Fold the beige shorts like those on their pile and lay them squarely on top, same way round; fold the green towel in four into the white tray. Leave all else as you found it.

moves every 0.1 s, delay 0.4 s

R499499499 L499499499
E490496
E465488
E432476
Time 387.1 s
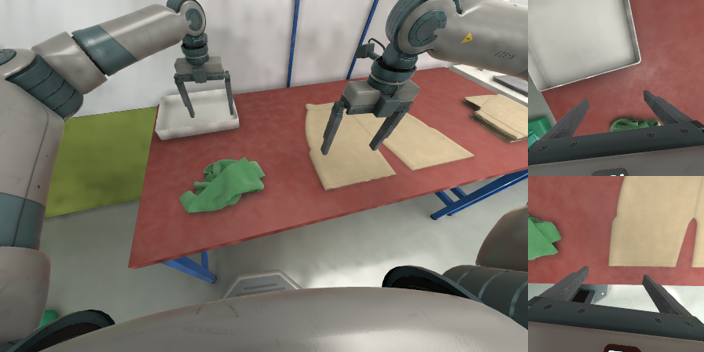C554 R560588336500600500599500512128e640533313 L455597389500600500599500512128e399541326 E493553

E401465
E382458
E380457
E397463
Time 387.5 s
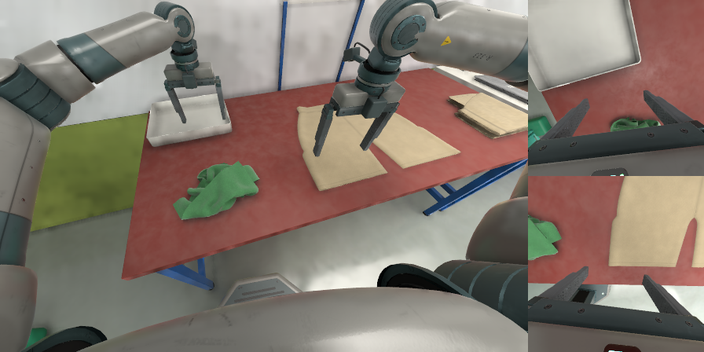C551 R546589341500600500597500525128e629534328 L436598382500600500597500524128e389542312 E486551

E429474
hold
hold
hold
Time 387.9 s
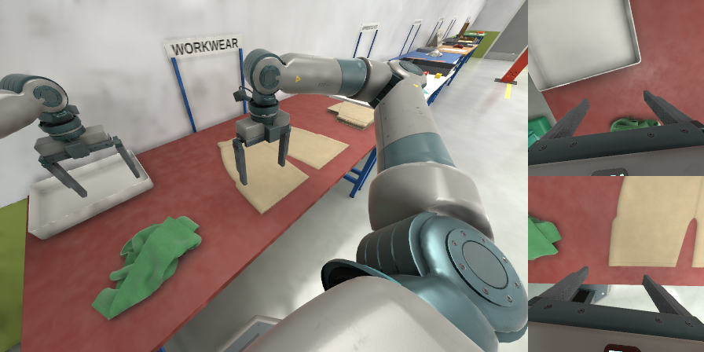C541 R488592347500600500573500568128e567537375 L372602330500600500573500568128e364545246 E458541

hold
hold
hold
hold
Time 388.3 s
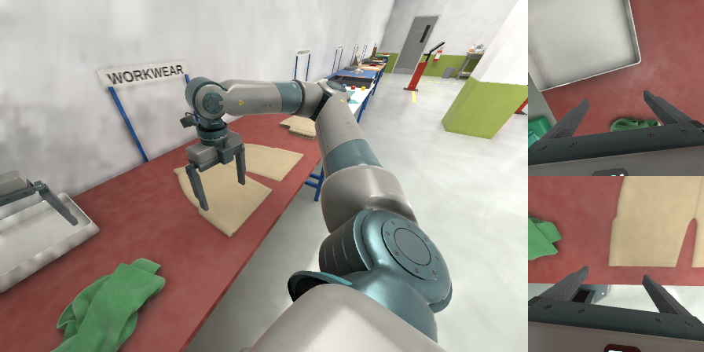C538 R473593344500600500564500577128e547538382 L360603311500600500564500577128e363546227 E450538

B500497500
B501491500
B503481500
B504471500
B505463500
B506455500
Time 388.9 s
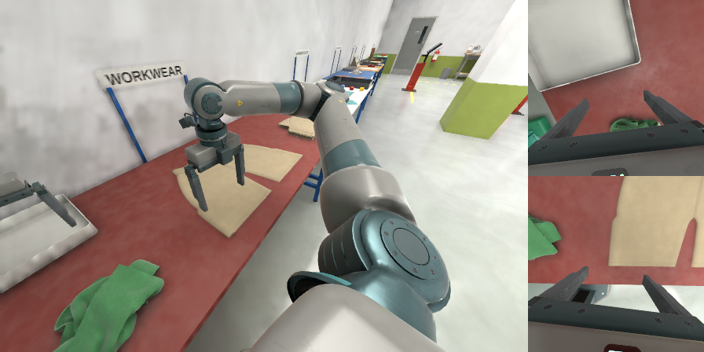C538 R473593344500600500564500577128e548538383 L360603311500600500564500577128e364546227 E450538

B507448501
B508443501
B508438500
B509435500
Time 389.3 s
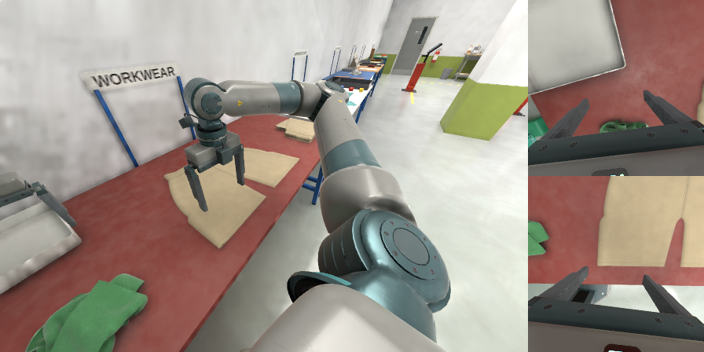C538 R473593344500600500564500577128e547538383 L360603311500600500564500577128e363546227 E450538

B509433501
L501499499 B509432500
B509433500
B509436500
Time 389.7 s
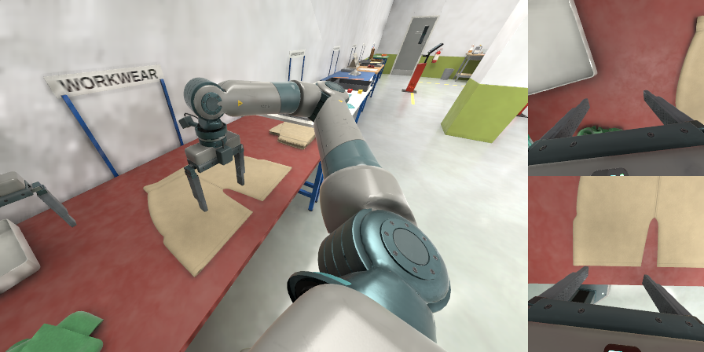C538 R473593344500600500564500577128e547538382 L360603311500600500564500577128e363546227 E450538

B508440500
B507444501
B506450501
B506458500
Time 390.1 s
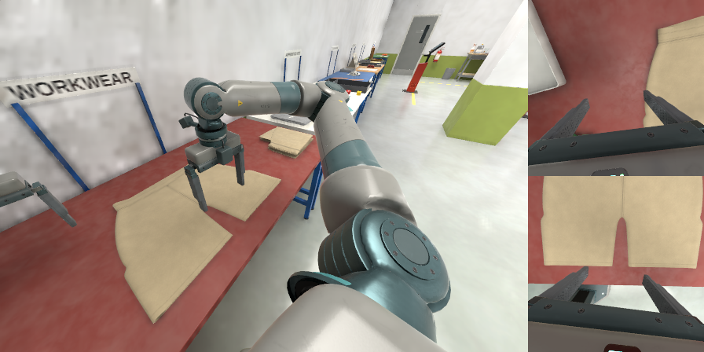C538 R473593344500600500564500577128e547538382 L360603311500600500564500577128e363546226 E450538

B505466500
B504474500
B502484500
B501493499
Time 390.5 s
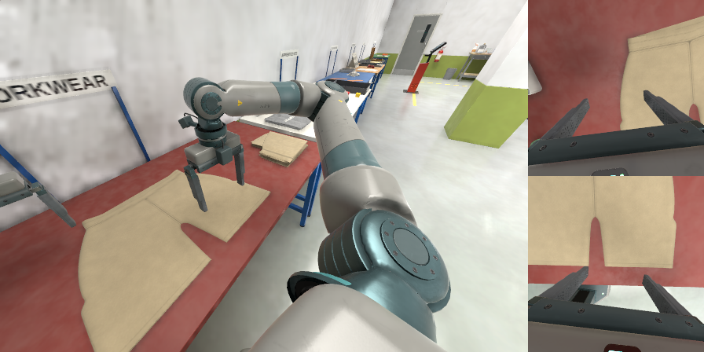C538 R472593343500600500564500577128e546538381 L360603311500600500564501577128e362546226 E450538

B502497494
B504494483
B507489469
B510484456
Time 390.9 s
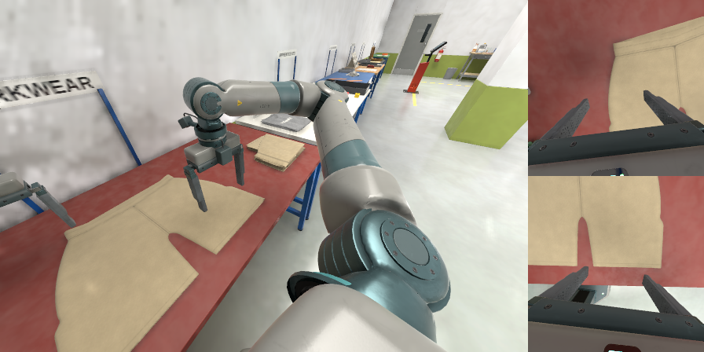C538 R472593343500600500564500577128e546538381 L360603311500600499564500577128e362546225 E450538

B513479445
B515476437
B516474431
B516473427
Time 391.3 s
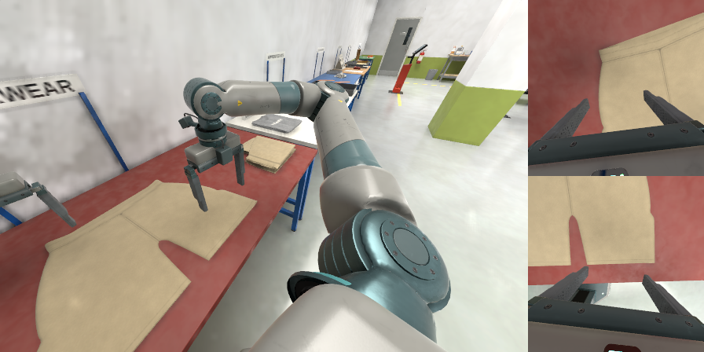C538 R473593344501600500564500577128e547538383 L360603312500600500564500577128e363546227 E450538

B516473426
B516473428
B516475432
B514478439
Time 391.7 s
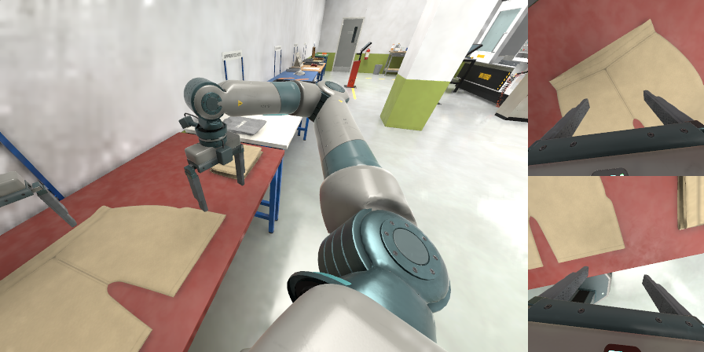C538 R473593344500600500564500577128e548538382 L360603311500600500564500577128e363546227 E450538

B512482449
B509485460
B506490473
B503496487
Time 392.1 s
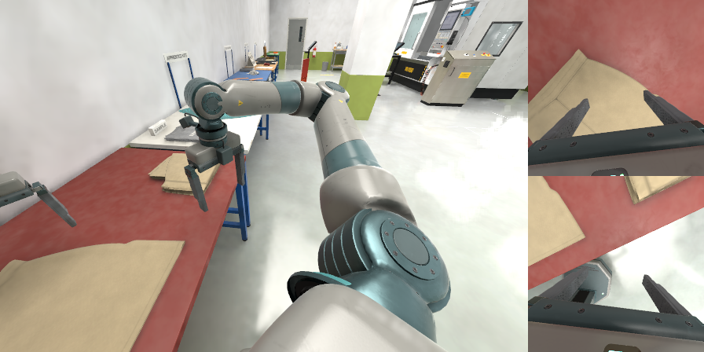C538 R473593343500600499564500577128e547538381 L360603311500600499564501577128e363546226 E450538

hold
hold
hold
hold
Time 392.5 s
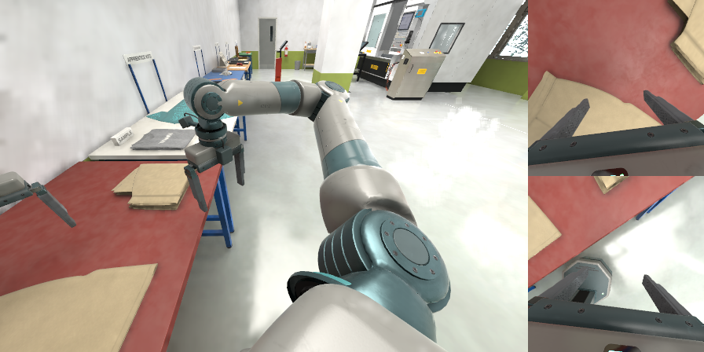C538 R472593343500600499564500577128e546538381 L360603311500600499564501577128e362546225 E450538

L501499500
E511502
E536506
E569511
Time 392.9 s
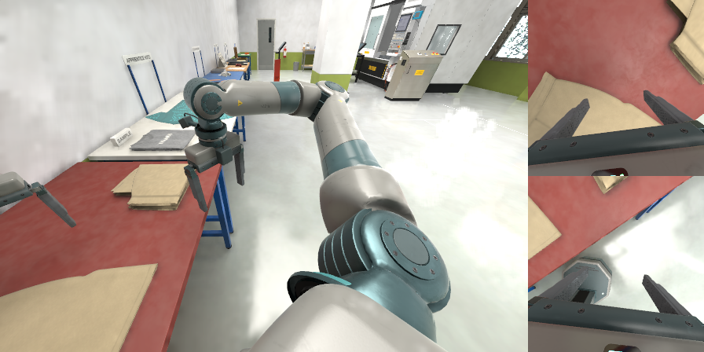C538 R473593344500600500564500577128e547538382 L360603311500600500564500577128e363546227 E450538

E601517
E624520
E634522
E630521
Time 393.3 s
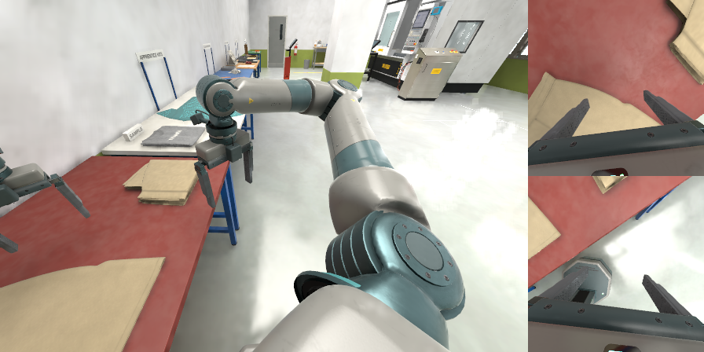C539 R488593347500600500573500568128e566538375 L371602329500600500573500568128e364546244 E457539

E611518
E580513
hold
hold
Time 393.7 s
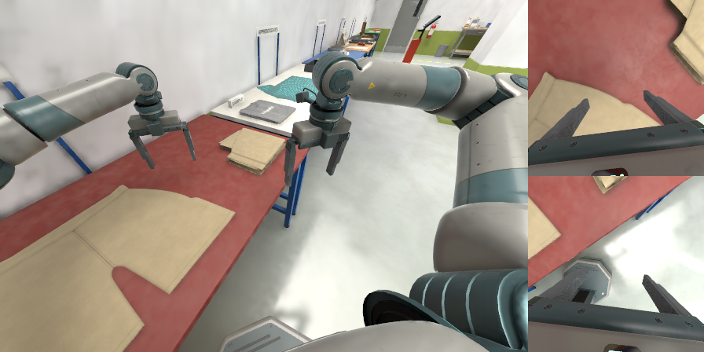C545 R552591338500600500598500520128e634536321 L443600383500600500598500520128e393544316 E489544

hold
hold
hold
hold
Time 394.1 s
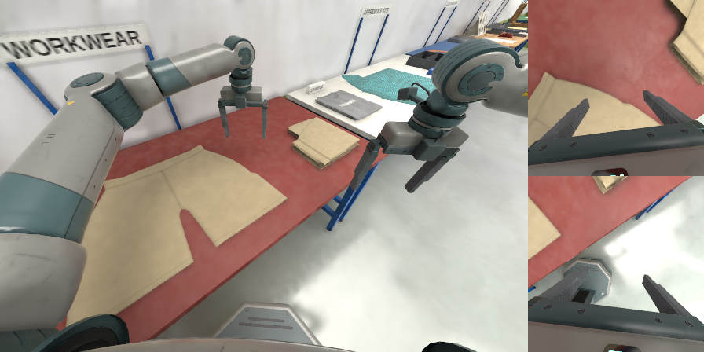C547 R579590321500600500600500493128e653535283 L487599394500600500600500493128e420543342 E504547

hold
R488499503500498500460 L489499501500498500460
R476499507500495500460 L478499503500496500460
R464500511500493500460 L467500506500493500460
R458501513500492500466 L461501508500492500463
R454503514500491500500e467494541 L458502509500490500500
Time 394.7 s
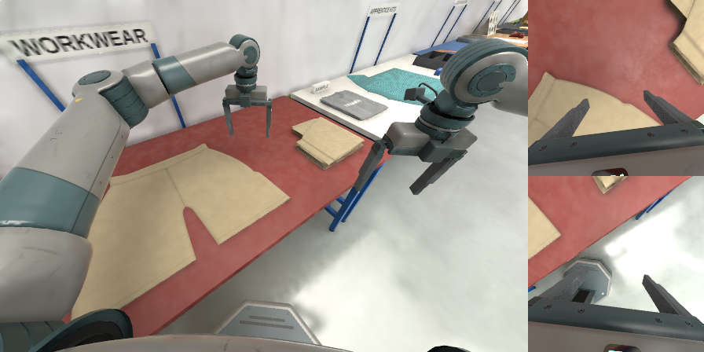C547 R579590321500600500600500493120e653535283 L487599394500600500600500492124e420543343 E505547

R452505514501490500500e464494541 L456502509500490500500
R450507515501489500500 L454504510500489500500
R450509515501488500500 L453505510500488500500
R450512515500487500500 L454507511500487500500e479502492
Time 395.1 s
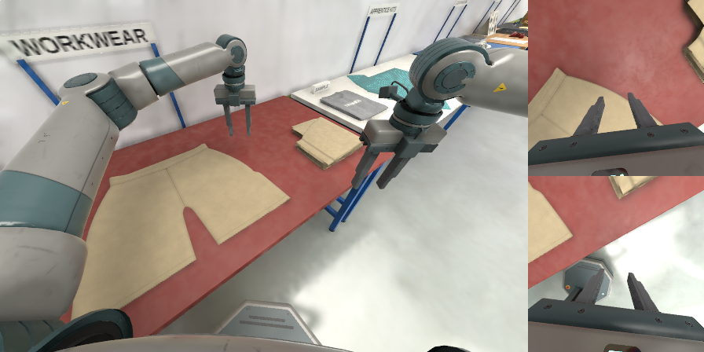C547 R566591325500600499600500502055e644533295 L475600397500600500600500502055e412544341 E505547

R451514515500487501500 L455508511500487500500
R454516514501487501500e459509532 L456509511501487500500
R456518513501487501500e462508528 L458510510501487500500
R459520511501487500500 L461511510501487500500
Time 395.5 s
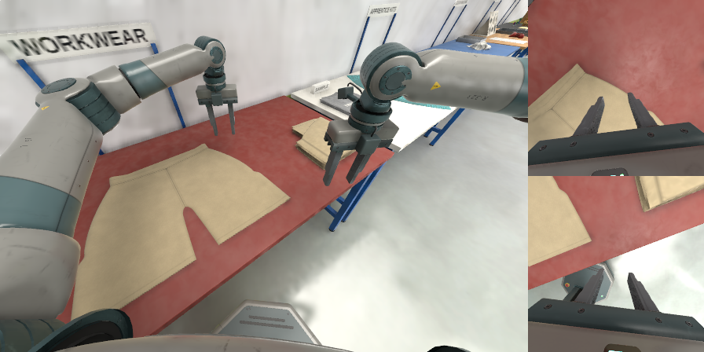C547 R548594331501600500599499516055e630532310 L459602401500600499599500516055e403545338 E505547

R463521510501486500500 L464513510500487500500
R467522509501487501500 L468514510500487501500
R471522508501487501500 L471514510500487501500
R475524506500488501500 L475516509501488501500
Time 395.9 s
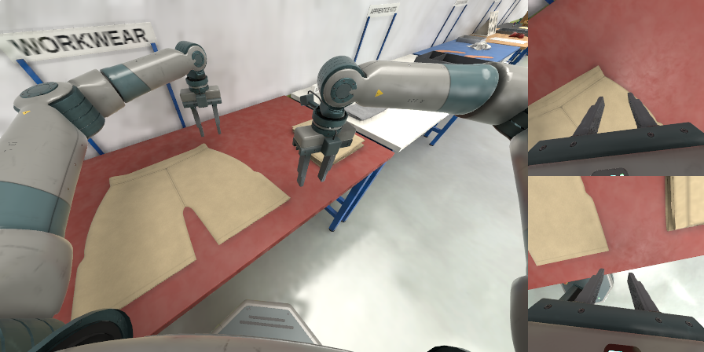C547 R533601336501600500595500532055e615535320 L444606405500600500595500532055e396547335 E505547

R479527505500489500500 L479519507501489500500
R483530503500491500500 L482524506500490500500
R486532503501492500500 L485526506500491500500
R489531502501493501500 L489526505500492500500
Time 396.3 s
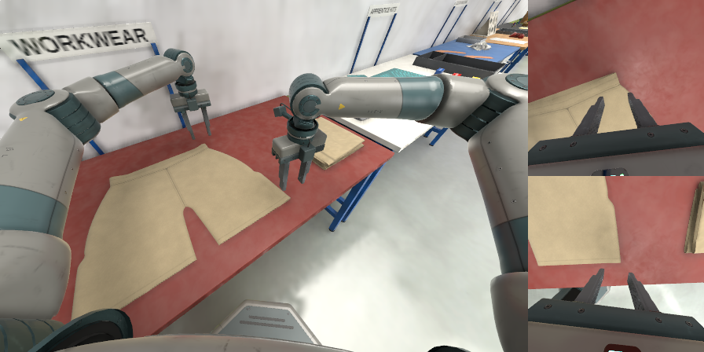C547 R522609339500600500588500547055e605540326 L433611409500600500589500546055e394550333 E505547

R493527501501493501500 L492523503501494501500
R496517500 L495514502
hold
L499500499500499500500
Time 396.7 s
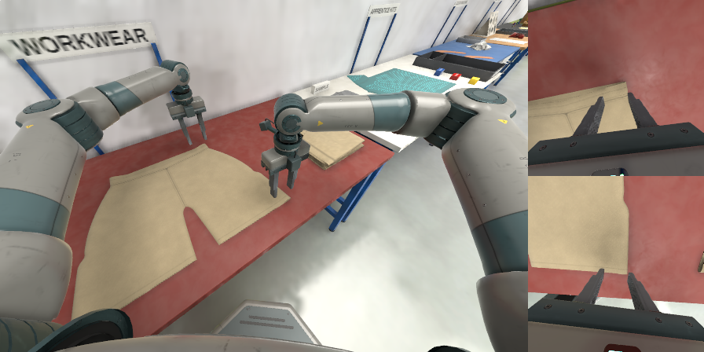C547 R516620340501600500583500556055e600548329 L427621411500600499583500556055e393555333 E505547

R501500499500500500500
hold
hold
hold
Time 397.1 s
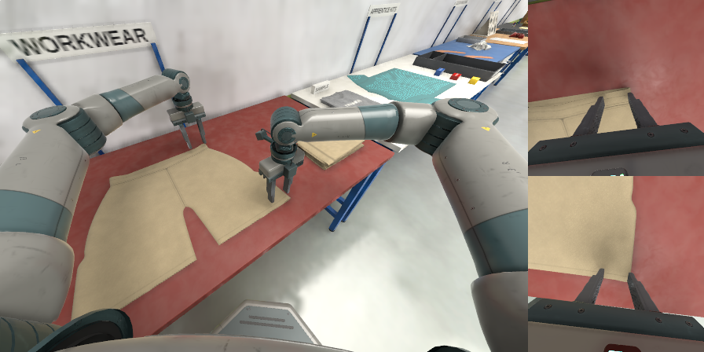C547 R515624341500600500581500559055e599551330 L426625412500600500581500559055e393557333 E505547

hold
hold
R501498498 L502498498
L502497498
R501498498 L502497498
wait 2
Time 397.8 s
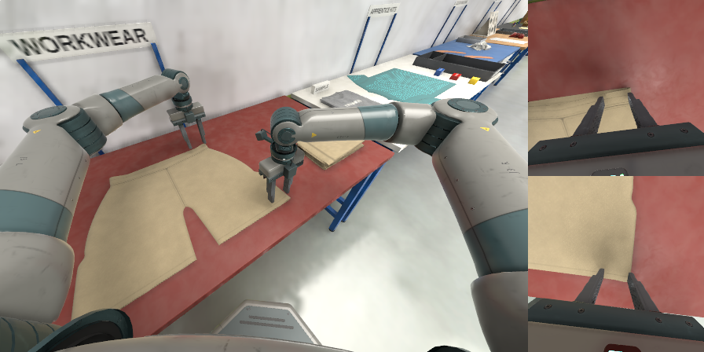C547 R515625341500600500581500559055e599551330 L426625412500600500581500559055e393557333 E505547

R501504499 L501503499
R501509499 L501508499
R502514499 L501513499
R502513499 L501513499
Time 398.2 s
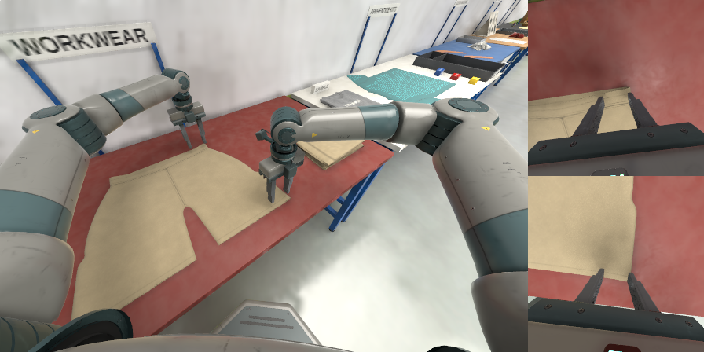C547 R515624340500600500581500559055e599551330 L426624412500600500581500559055e393557333 E505547

R501509499 L501509499
hold
hold
hold
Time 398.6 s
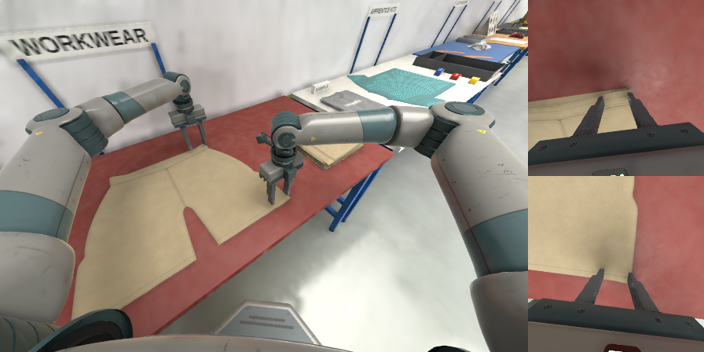C547 R515628340500600500581500559055e599554330 L426628412500600500581500559055e393559333 E505547

hold
R501500499 L501500499
R501502499 L501501499
R501503499 L501502499
L501502499
R501502500 L501502499
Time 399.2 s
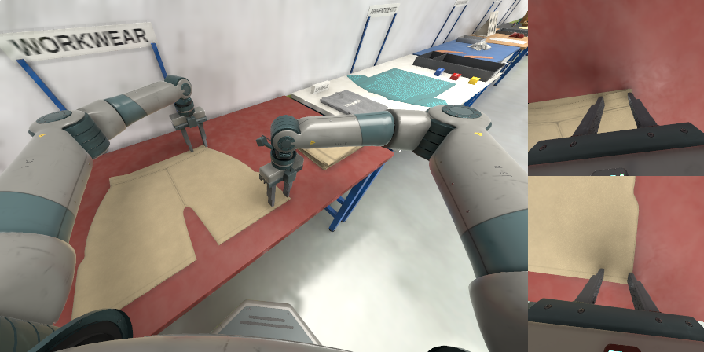C547 R515629340500600500581500559055e599554330 L426629412500600500581500559055e393559333 E505547

R501502499
R501503499 L501501498
R501503499
hold
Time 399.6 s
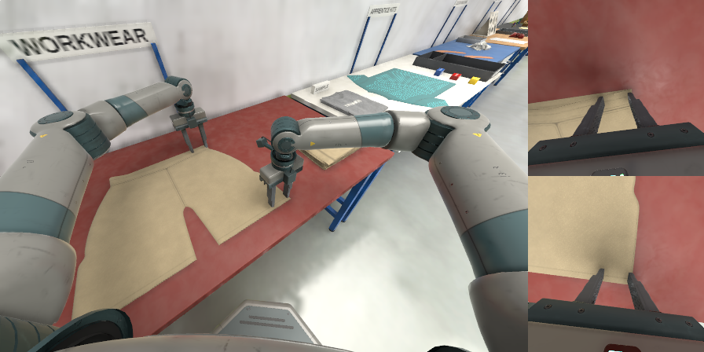C547 R515630340500600500581500559055e599555330 L426630412500600500581500559055e393560333 E505547

L500502499
hold
R501502499
L501502499
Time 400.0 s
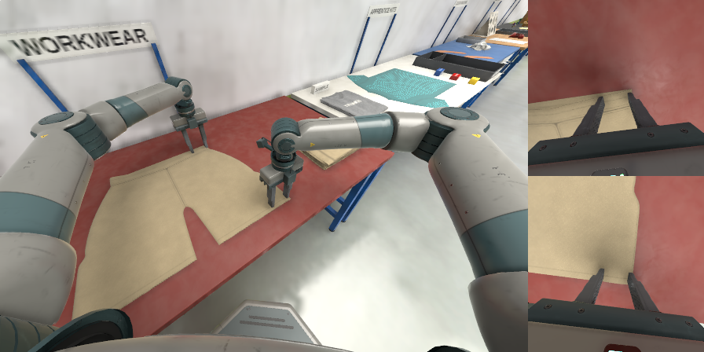C547 R515631341500600500581500559055e599556330 L426631412500600500581500559055e393560333 E505547

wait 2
R500502499500500500494 L500502499501500500494
R499502499 L499502498
R499502498500500500495 L498502497500500500492
R498502497 L498502497
R498502497500500500494 L497502497500500500495
R497501497 L497502496
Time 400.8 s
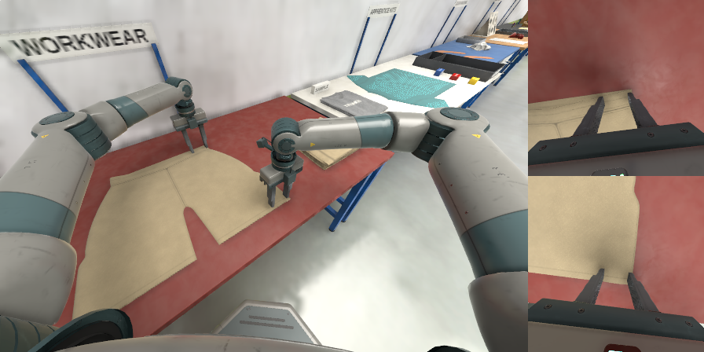C547 R515631341500600500581500559050e599556330 L426631412500600500581500559050e393560333 E505547

R497502497500500500495 L496502496500500500494
R497502497
R498502497500500500494 L497503497500500500495
R498502496 L497503497
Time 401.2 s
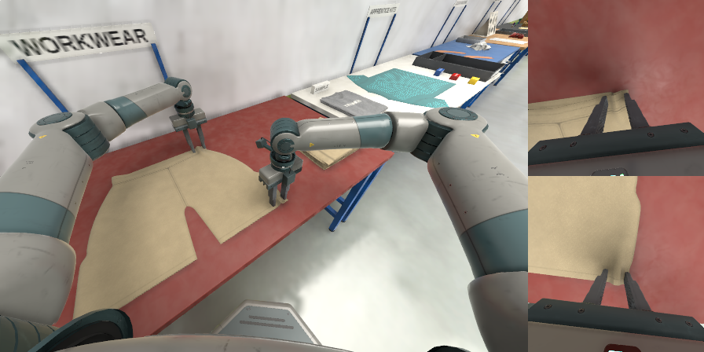C547 R514631340500600500581500559038e598556330 L426631412500600500581500559039e392560333 E505547

R498502496500500500495 L497502497500500500494
R498502496 L496502496
R498502497500500499494 L496503497500500500494
R498502496 L496503496
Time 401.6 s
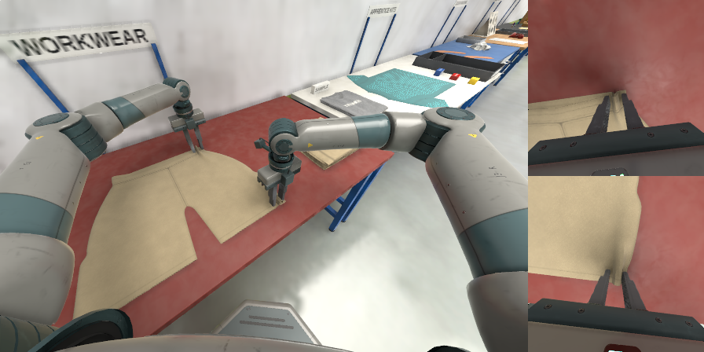C547 R513631340500600500581500559027e597556331 L425631411500600500581500559028e391560332 E505547

R498502496500500500494 L497502497500500501495
R497502496 L496502497
R498502496500500500494 L497503497500500501496
R497502496 L496503496
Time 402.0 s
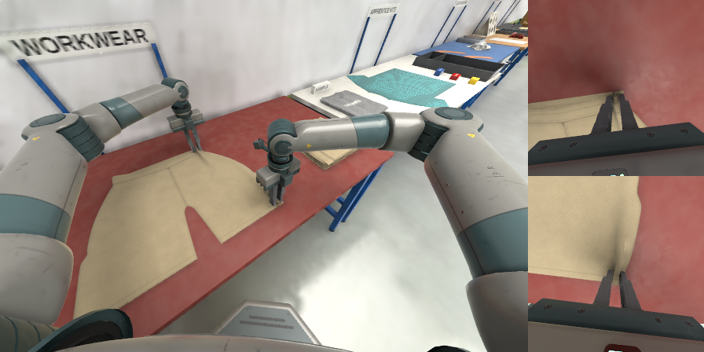C547 R512631339500600500581500559017e596556331 L424631410501600500581499559016e390561332 E505547

R498502496500500500494 L496503496
R497502496500500500494 L496502496
R498502497499500500495 L497503497
R499502497
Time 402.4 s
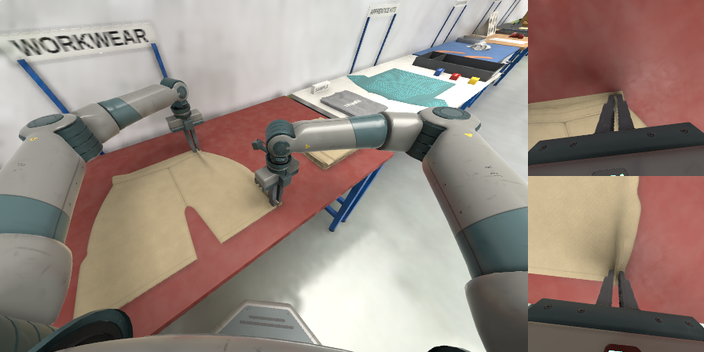C547 R511631338500600500581500559011e595556331 L423631410500600501581500559008e389561331 E505547

hold
hold
hold
hold
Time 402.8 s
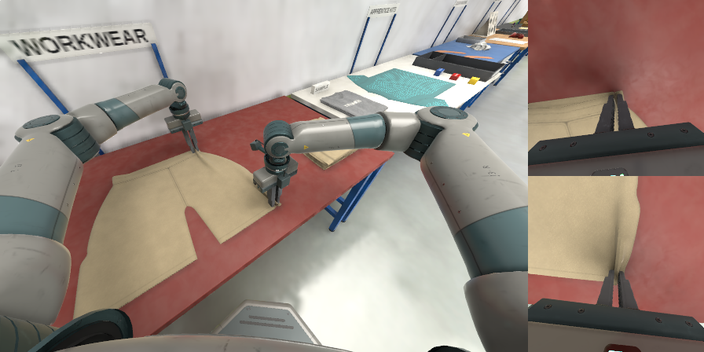C547 R510631338500600500581500558010e595556332 L422631409500600501581500559008e388561330 E505547

R498497496 L497500497500500500500
R495492494500499500500 L495497496500500499500
R492487493 L494493495501500499500
R491482492 L493490494501500498500
R490480491501500499500 L494487494502500498500
R489478490 L494486494502501498500
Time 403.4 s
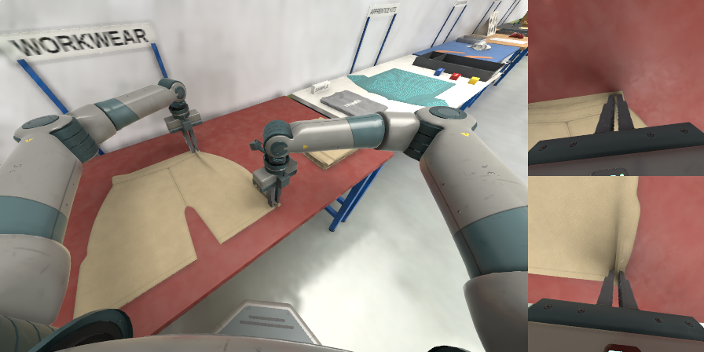C547 R510630337500600500581500559010e594555331 L421630408501600501581499559008e387560330 E505547

R487477490 L493485493502500498500
R486475489 L492485493501500497500
R485475488500500499500 L491484492501500497500
R484473488 L490484492502500497500
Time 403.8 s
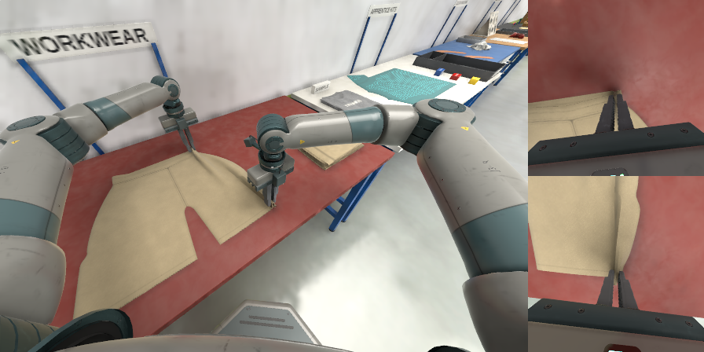C547 R506624334501600501581499559010e590551333 L419627407503600503581496559007e383559327 E505547

R483472487 L490484491502500497500
R483472486500500499500 L489484491502500497500
R482472486 L489484491502500497500
R481472485501500499500 L489484490502500497500
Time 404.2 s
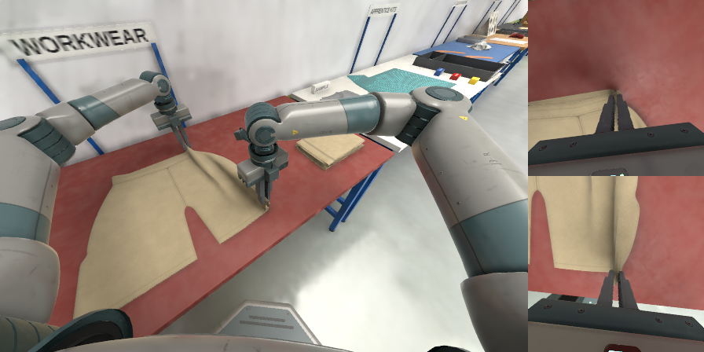C547 R501615330502600501581498559010e584545334 L416622404507600504581492559007e378558323 E505547

R480472485 L488484490503500496500
R480472484501500499500 L488485490503500496500
R480472485501500499500 L488485490503500495500
R479473484 L489485490503500495500
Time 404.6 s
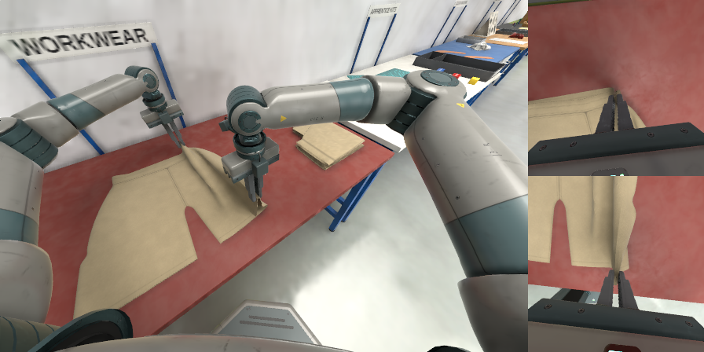C547 R494605326503600502581497559010e577538334 L412617402510599507580488558007e372557318 E505547

R480473485501500499500 L488486489504500495500
R480474485501500499500e473478495 L487486489504500495500
R480475484501500499500 L488487489504500495500
R480476484501500499500 L488487490503500495500
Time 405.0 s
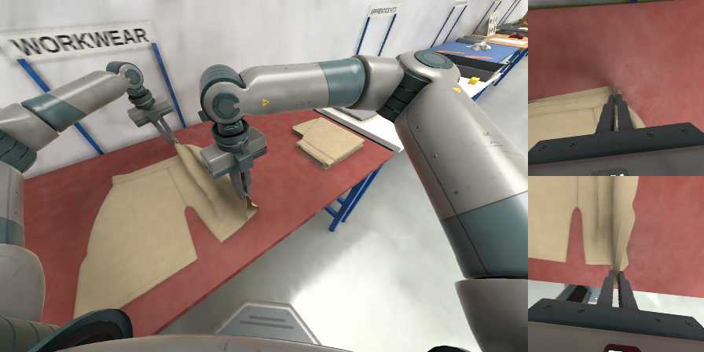C547 R487596321504600503581495559010e568531334 L408612398516598511579481558007e366556312 E505547

R481477485501500499500 L489488490503500496500
R482478486501500499500 L489488490503500496500
R483480486501500499500 L489489490503500496500
R484481487 L490490491503500496500
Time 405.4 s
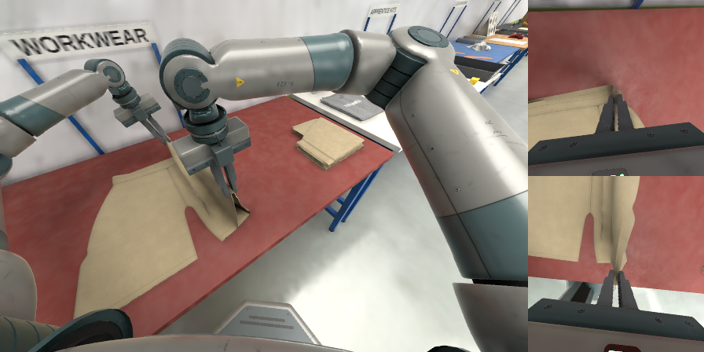C547 R480587316506600504581493559010e558523332 L403608395522596515578473557007e360556305 E505547

R484483487501499499500 L491491492503500497500
R486484489 L491492492502500497500
R488487490e483486491 L493493493502500497500
R490488491e487484491 L494494493e495497492
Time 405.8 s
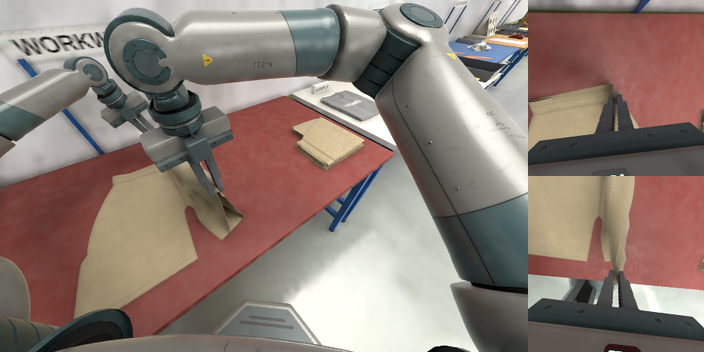C547 R473580311507600505580491559010e550518329 L399604392526595519576468556007e356556299 E505547

R494492494e491487493 L497496495
Re495494497
R500499498500500500500 L500498499
hold
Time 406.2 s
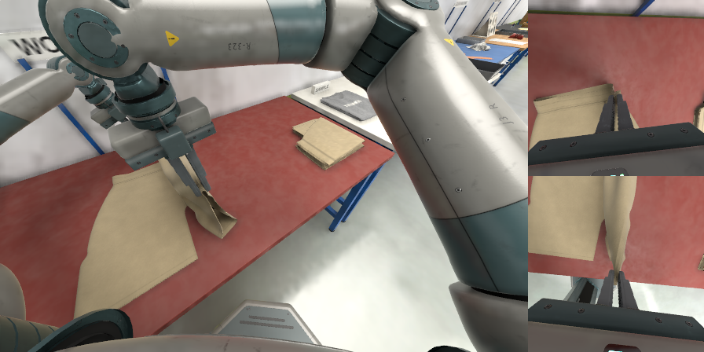C547 R468575308508599506580490559010e545512326 L396602390530593521575464555007e353555295 E505547

hold
hold
hold
hold
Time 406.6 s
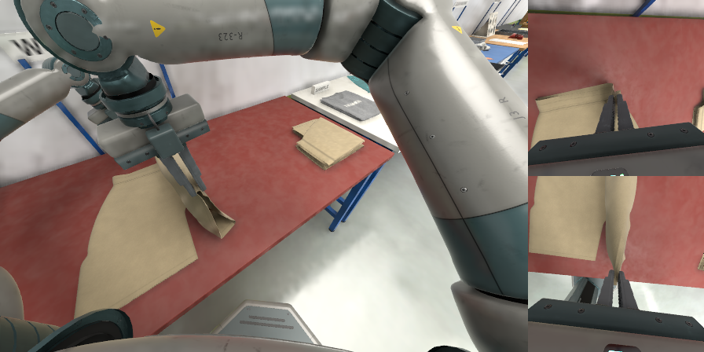C547 R467575308508599506580490559010e544511325 L396602389530593521575463555007e352555294 E505547

hold
hold
hold
hold
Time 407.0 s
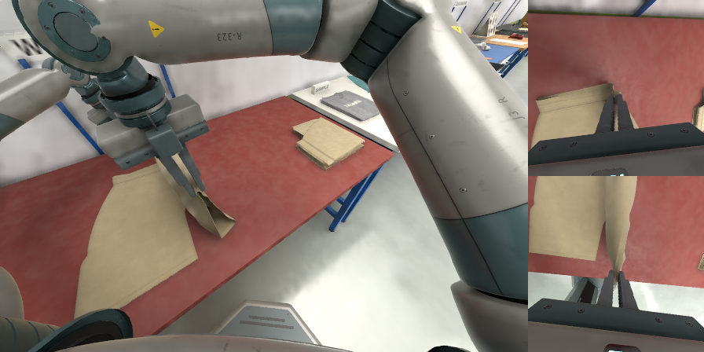C547 R467575307508599506580490559010e544511325 L396602389530593521575463555007e352555294 E505547

hold
hold
hold
hold
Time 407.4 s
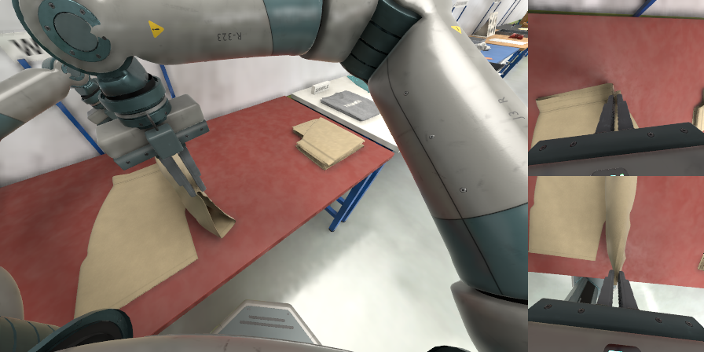C547 R467575307508599506580490559010e544511325 L396602389530593521575463555007e352555294 E505547

hold
hold
hold
hold
R502499499
